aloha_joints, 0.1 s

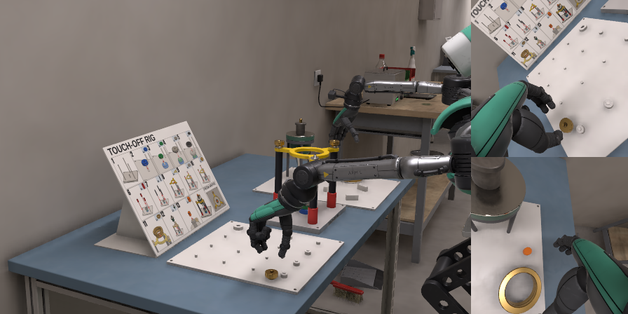R joints 111 66 -103 77 -97 77 -134, 562 -453 123, -27 18 -95, 78 -53 -33, 96, tips 15 -25 116, 21 119 116, 4 120 117, -12 120 114, -28 115 94. L joints 73 105 -77 114 91 -40 -1, 430 452 71, 0 0 -100, -98 18 0, 38, tips 15 -20 125, 24 -73 125, 6 -73 125, -10 -41 66, -22 -39 59. Torso joints 226. Base. Camera -87 1592 587, 46 -86 -24, -88 -47 1
[1.282, 1.835, -1.352, 1.996, 1.595, -0.698, -0.013, 0.39, 0.015, -0.020, 0.125, 0.024, -0.073, 0.125, 0.006, -0.073, 0.125, -0.010, -0.041, 0.066, -0.022, -0.039, 0.059, 1.944, 1.146, -1.805, 1.340, -1.702, 1.347, -2.334, 1.00, 0.015, -0.025, 0.116, 0.021, 0.119, 0.116, 0.004, 0.120, 0.117, -0.012, 0.120, 0.114, -0.028, 0.115, 0.094, 0.226, 0.000, 0.000, 0.000]

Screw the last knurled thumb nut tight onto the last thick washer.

[1.249, 1.820, -1.384, 1.991, 1.541, -0.637, 0.021, 0.39, 0.015, -0.020, 0.125, 0.023, -0.073, 0.125, 0.006, -0.074, 0.124, -0.010, -0.041, 0.065, -0.021, -0.040, 0.059, 1.944, 1.145, -1.805, 1.339, -1.702, 1.347, -2.334, 1.00, 0.015, -0.025, 0.115, 0.021, 0.119, 0.116, 0.004, 0.119, 0.118, -0.012, 0.120, 0.114, -0.029, 0.116, 0.094, 0.226, 0.000, 0.000, 0.000]
